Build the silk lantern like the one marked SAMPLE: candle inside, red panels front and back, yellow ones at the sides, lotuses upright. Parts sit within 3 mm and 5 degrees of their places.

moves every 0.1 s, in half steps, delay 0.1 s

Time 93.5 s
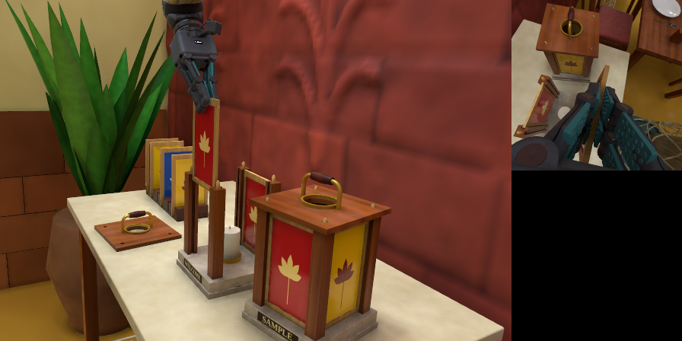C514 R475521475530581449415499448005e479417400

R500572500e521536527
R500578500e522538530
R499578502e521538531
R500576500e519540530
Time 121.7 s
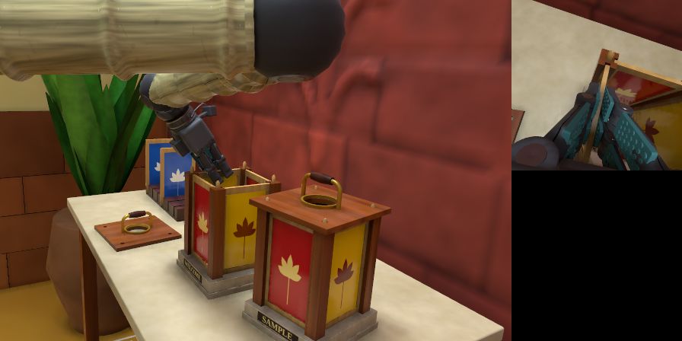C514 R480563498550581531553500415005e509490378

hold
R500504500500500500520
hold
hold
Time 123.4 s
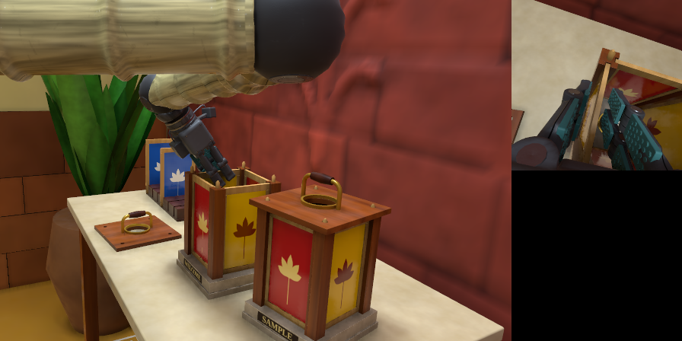C514 R480564498550581531553500415026e509490379

R464432482e497466493
R456422484498500499524e496452502
R451432515498498499500e495458539
R448454550499496497500e494472578
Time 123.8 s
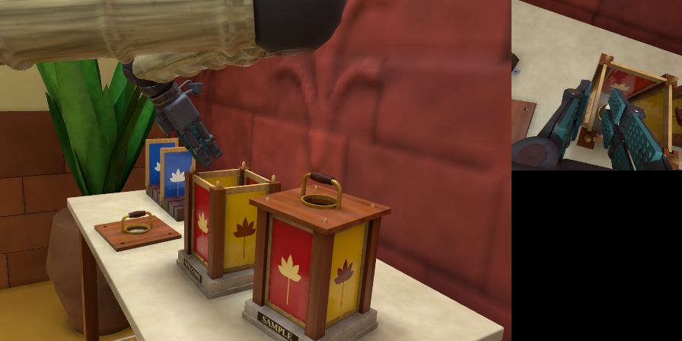C514 R472549495551580531553499415031e509483378

R446498572499496497500e494494602
R448538574501496498500e491520607
R441558562e487534605
R433566548501498498500e485542601
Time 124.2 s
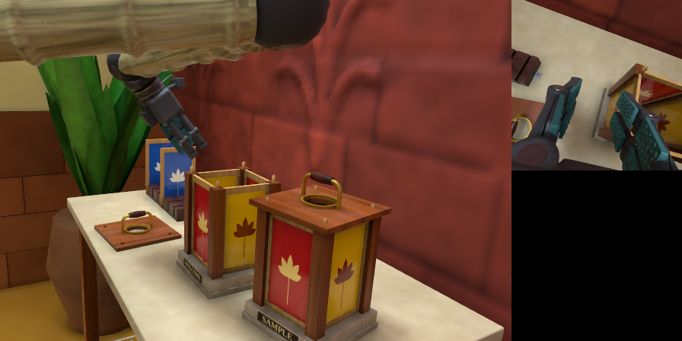C514 R460551510551580533555499417050e507481398

R425568541501496498500e481548596
R423568537e479548591
R425572534503498499500e473556589
R427570535503498499500e470554587
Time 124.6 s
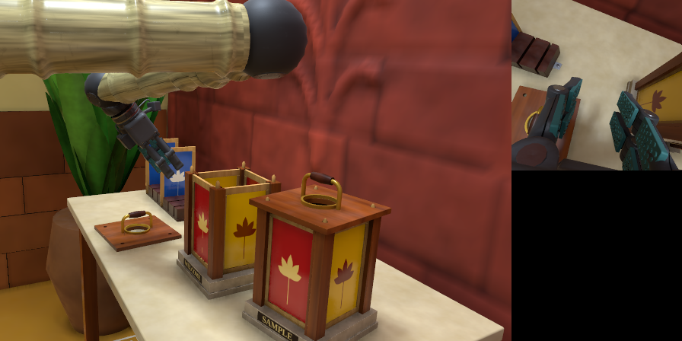C514 R444566519551579534557499418050e503491419

R429574539501496498500
R435572545501496498500e462554580
R441568543503496499500e463558569
R449560537504494498500e464548558
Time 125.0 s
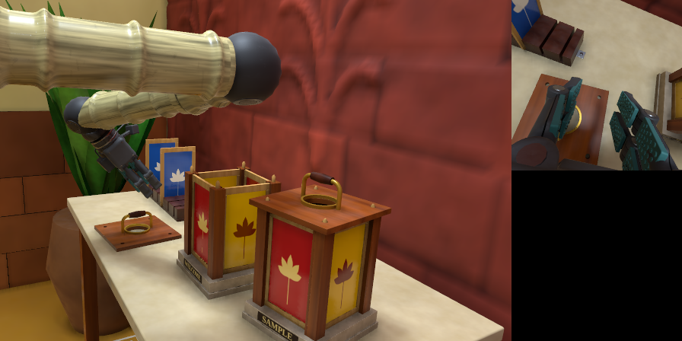C514 R429582528551578536559499419050e496503439

R461542525504494498500e472534542
R473524514e484524523
R487512506e495510509
hold
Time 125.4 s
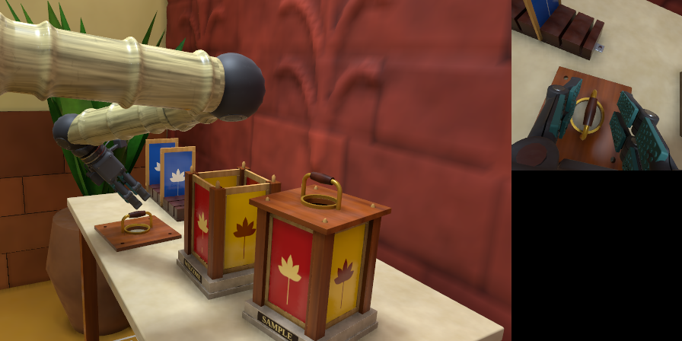C514 R421590533551577538561499420050e490511448

hold
hold
R503520502
R507540504500498500500e499520497
R509550505e497528498
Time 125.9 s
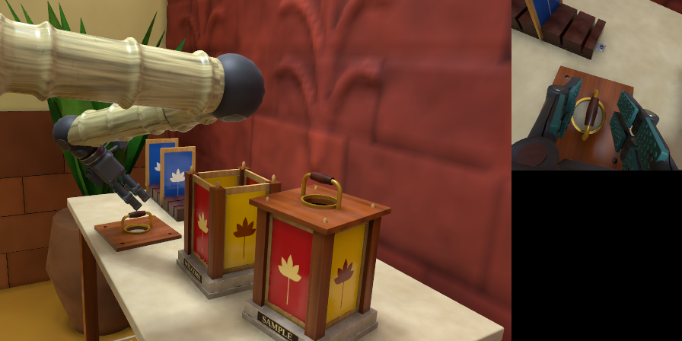C514 R422592533551577539561500421050e489512449

R509550505e496528500
R507540504500500500500e496524500
R505528503e499516497
R502514501
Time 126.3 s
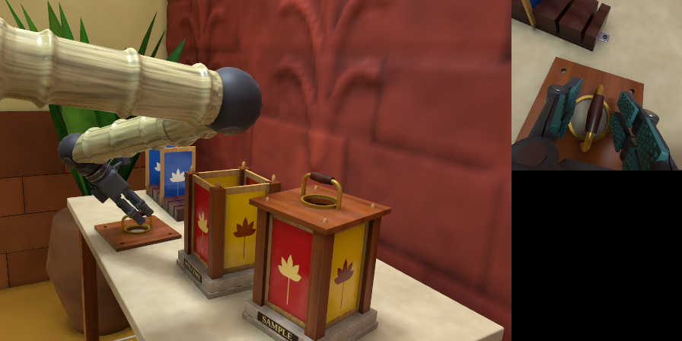C514 R424602534551577539561499421050e489517448

hold
hold
R500500500500500500460
R500500500500500500460
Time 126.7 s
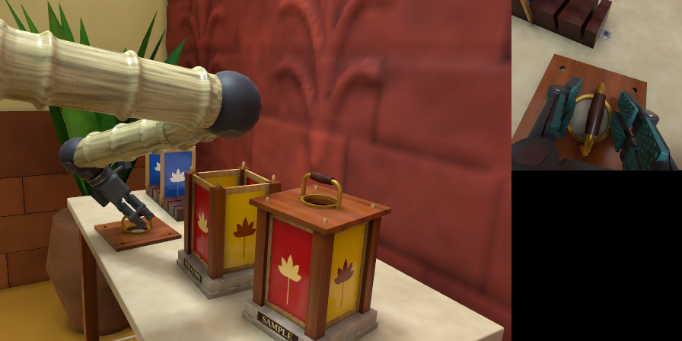C514 R424604534551577539561500421050e488518448

R500500500500500500460
R500498500500500500464
hold
hold
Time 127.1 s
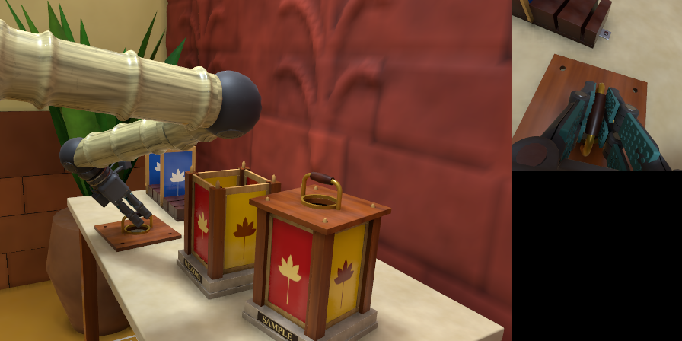C514 R424604534551577539561500421015e488518448

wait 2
R500474500500502500500
R502446501500504500500e506474499
R507422500498514499500e503468502
R516408501497526498500e494432522
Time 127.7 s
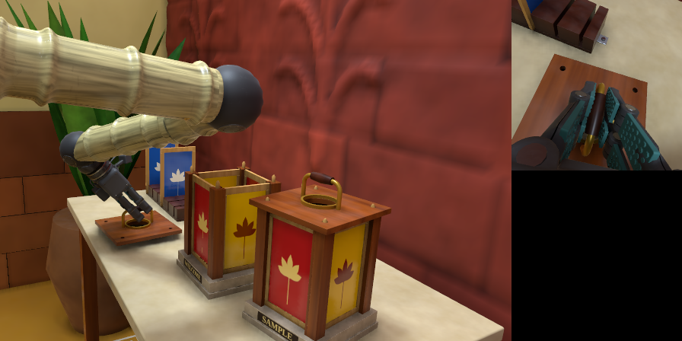C514 R424599534551577538560500420015e489515448

R522404502498532496500e487404532
R524408499497534493500
R528410496497536493500e471352536
R532414494497538493500e454316540
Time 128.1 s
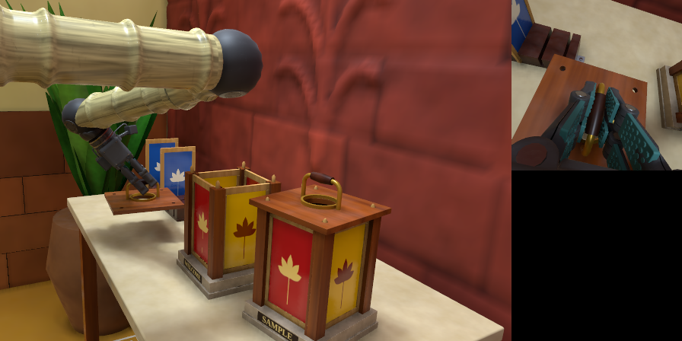C514 R429579534560576525542497409015e488499452

R534412490497538493500e448326527
R533416488497538493500e453358511
R539422482499538494500e461384499
R547426477499536494500e462390489
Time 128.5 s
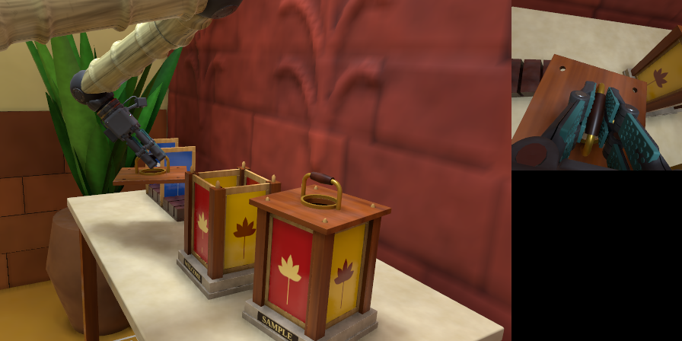C514 R436561532568573505515493401015e478464458

R548430471499536494500e473406479
R550436465498538496500e474412474
R558444456499538497500e487430464
R563448452499538497500e491434457
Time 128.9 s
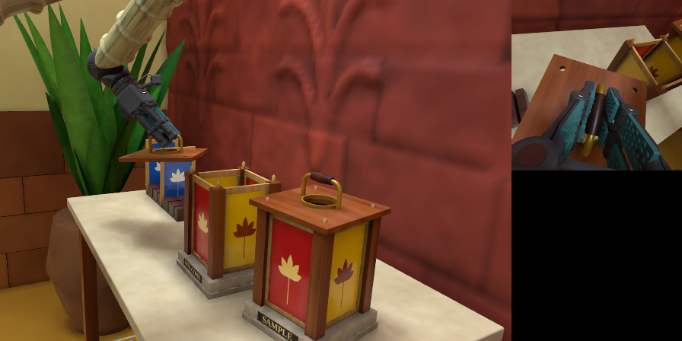C514 R446547526569571486488492401015e472444454

R565460444500536500500e494440452
R565466439502536501500e511458444
R565476437503538502500e530482436
R567484433505538503500e538496434
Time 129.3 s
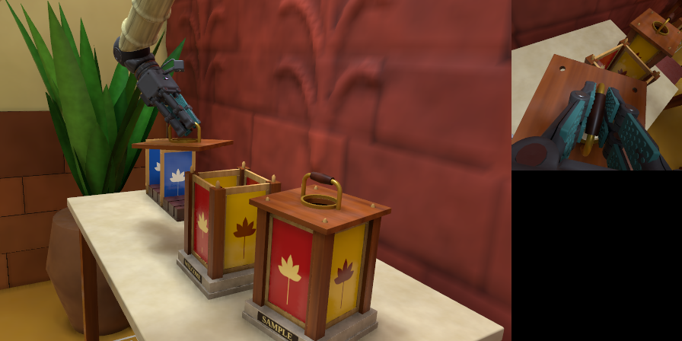C514 R460538514563571468461493408015e472432443

R565492432506536501500e538500434
R562496433504536500500e535502435
R559500435504536500500e532506437
R559504438506536499500e530506439
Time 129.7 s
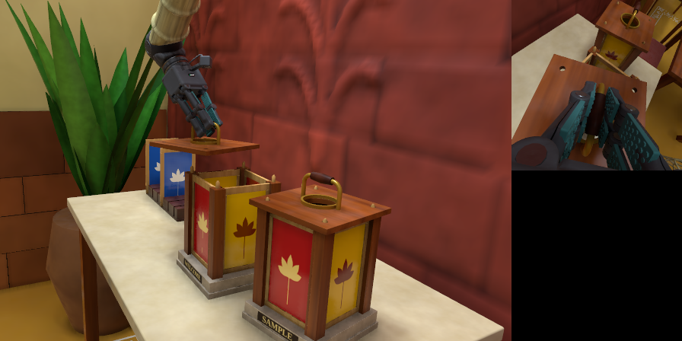C514 R474536499550574455438495422015e481431428

R554508442506534499500e527508444
R546510448506530499500e523510451
R532512463504524500500e519514465
R521512478502516501500
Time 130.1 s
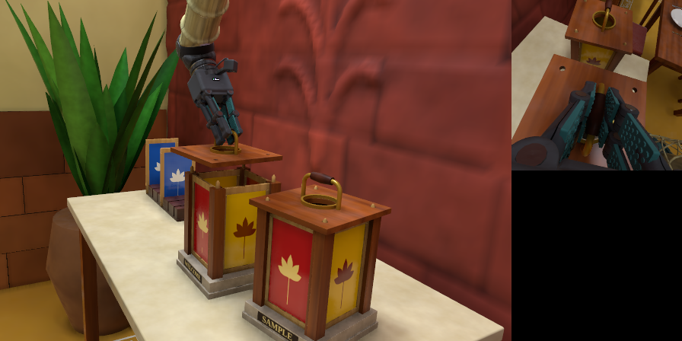C514 R486538486538576447420499441015e487433415

R511508490500508500500
hold
hold
R497496501
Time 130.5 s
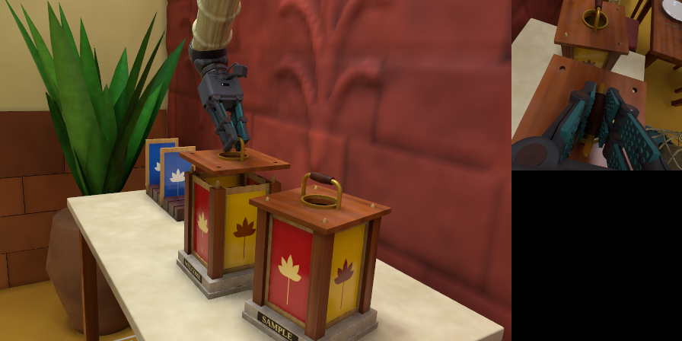C514 R489540483533576445415499447015e489435412

hold
hold
R499504502
R499512502
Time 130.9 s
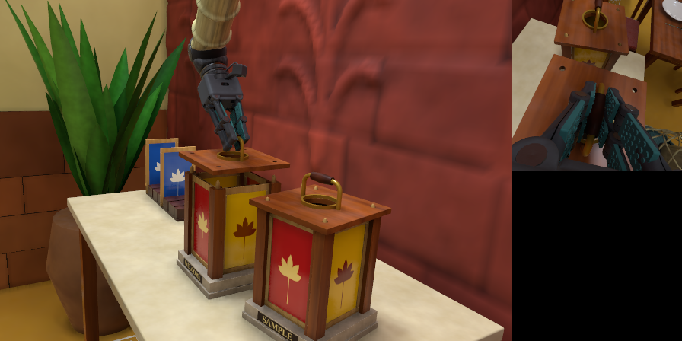C514 R489540483534576445415499447015e489435412

R499514502
R499512502
R500508500
R498508499
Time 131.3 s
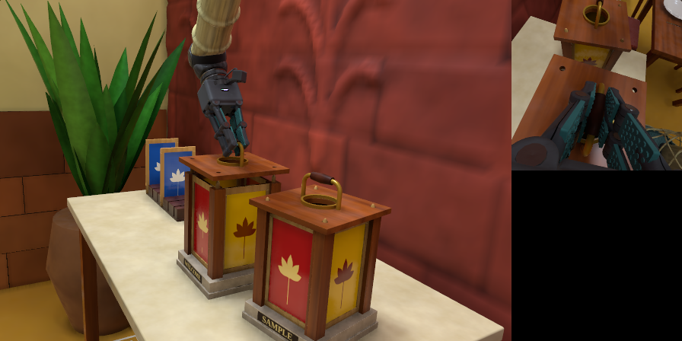C514 R489543483534576445415499447015e489436414

R498510499
R499512502e506512501
R499512502
R500514500
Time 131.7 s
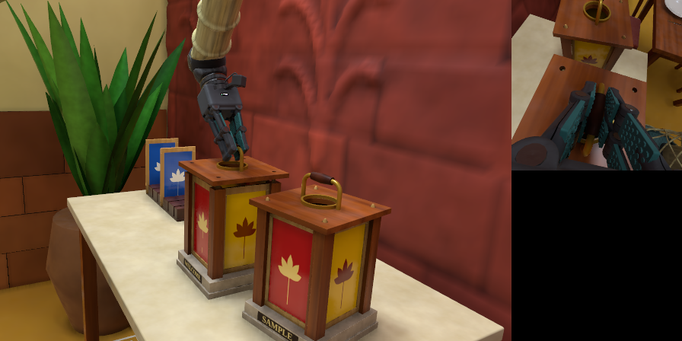C514 R489546483534576445415499447015e490438414

R498514499
R498510499
R500504500
R500502500
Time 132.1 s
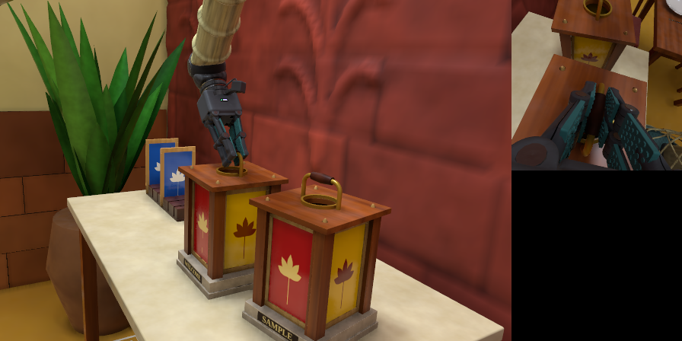C514 R489548483534576445415499447015e490439415

hold
hold
R500504500500502500529
hold
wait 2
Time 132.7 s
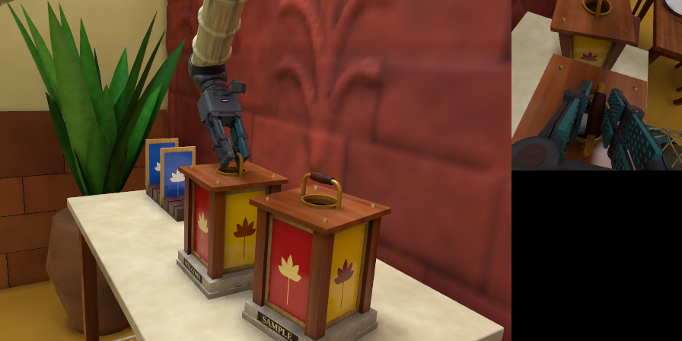C514 R489549483533576444415499448036e490440416

hold
hold
hold
hold
R493480512
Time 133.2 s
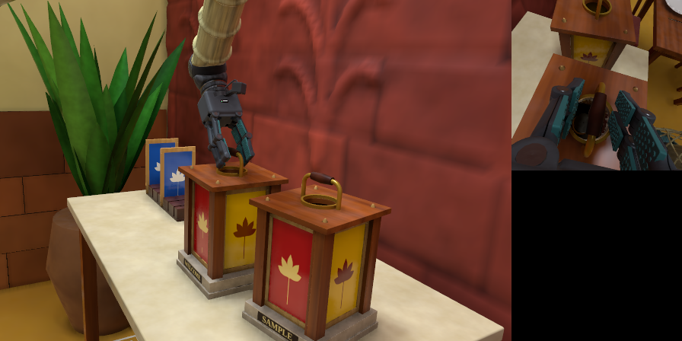C514 R489549483533576444415499448044e490440416

R485460524500500500540e488484509
R477438537500500500540e482476515
R472426542499500502540e460448527
R475414541500500500540e443426528
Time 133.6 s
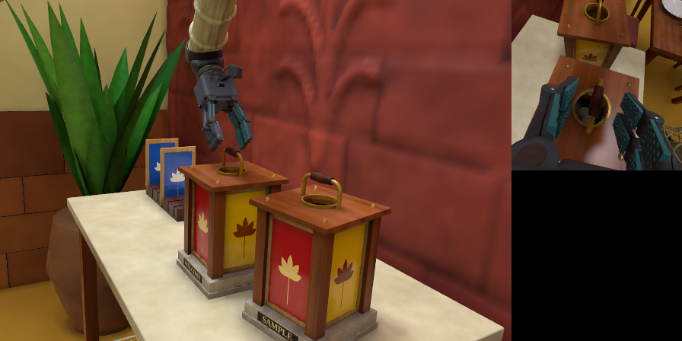C514 R486539489533576445415499448070e488436417

R476410535500500500530e451438515
R483418525e459448505
R493436515e451442507
R498456508e461454506
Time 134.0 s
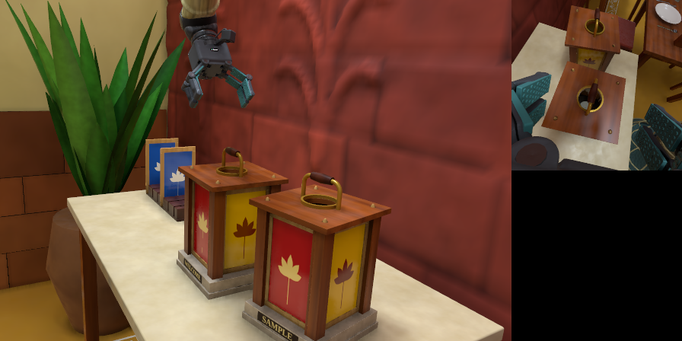C514 R482521496533577445415498448112e477422421

R496474507
R498488503
hold
hold
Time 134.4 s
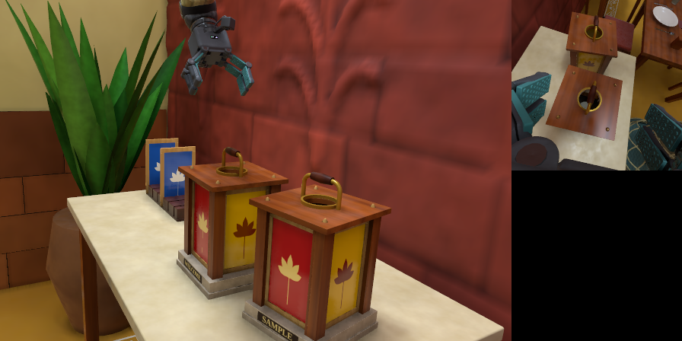C514 R481516497533576444415498448112e472416422

hold
hold
hold
hold
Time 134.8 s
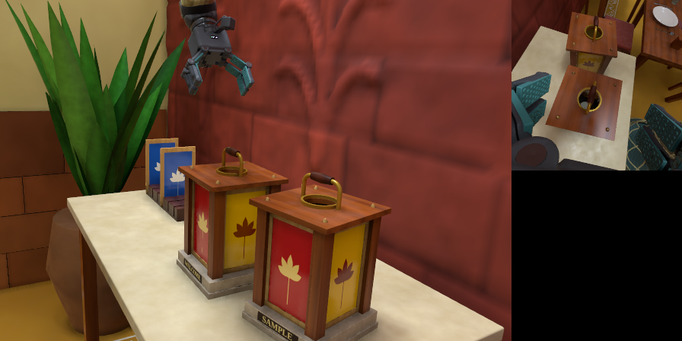C514 R481516497533576444415498448112e472416422

hold
hold
hold
hold
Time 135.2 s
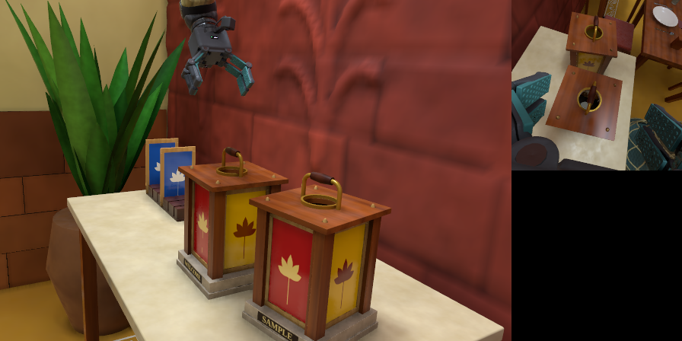C514 R481516497533576444415498448112e472416422

hold
hold
hold
hold
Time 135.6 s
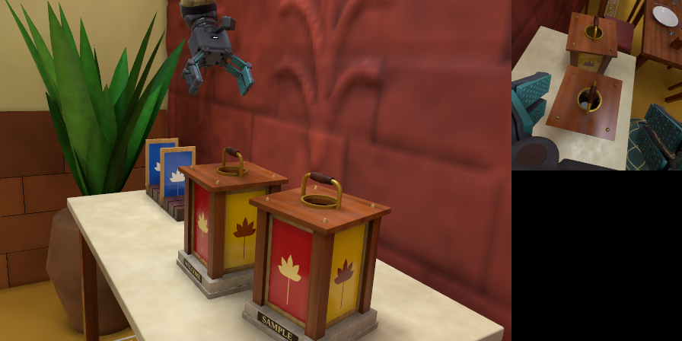C514 R481516496533576444415498448112e472416422

done
